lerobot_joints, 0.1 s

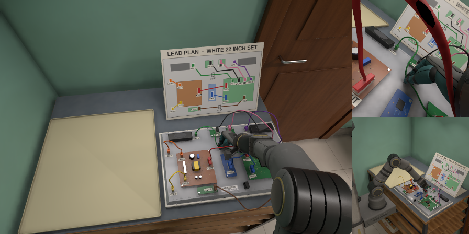R joints 11 30 -8 112 82 27 -88, 520 -50 881, -2 24 -97, 100 5 0, 0, tips 12 35 106, 14 43 105, 5 38 53. Torso joints 557. Base. Camera 161 167 1601, 58 -7 -81, -12 -99 0
{"j1.pos": 10.8, "j2.pos": 30.5, "j3.pos": -7.7, "j4.pos": 112.5, "j5.pos": 82.1, "j6.pos": 26.7, "j7.pos": -87.7, "grip.pos": 0, "thumb_x.pos": 12.2, "thumb_y.pos": 35.5, "thumb_z.pos": 105.6, "index_x.pos": 14.1, "index_y.pos": 42.7, "index_z.pos": 105.4, "middle_x.pos": 5.3, "middle_y.pos": 38.1, "middle_z.pos": 52.9, "t1.pos": 556.5, "forward.pos": 0.0, "left.pos": 0.0, "turn_left.pos": 0.0}

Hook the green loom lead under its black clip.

{"j1.pos": 9.9, "j2.pos": 32.6, "j3.pos": -8.1, "j4.pos": 108.9, "j5.pos": 80.0, "j6.pos": 26.9, "j7.pos": -84.5, "grip.pos": 0, "thumb_x.pos": 14.4, "thumb_y.pos": 50.8, "thumb_z.pos": 100.7, "index_x.pos": 16.8, "index_y.pos": 29.1, "index_z.pos": 100.0, "middle_x.pos": 5.3, "middle_y.pos": 38.2, "middle_z.pos": 52.8, "t1.pos": 556.3, "forward.pos": 0.1, "left.pos": 0.0, "turn_left.pos": 0.0}
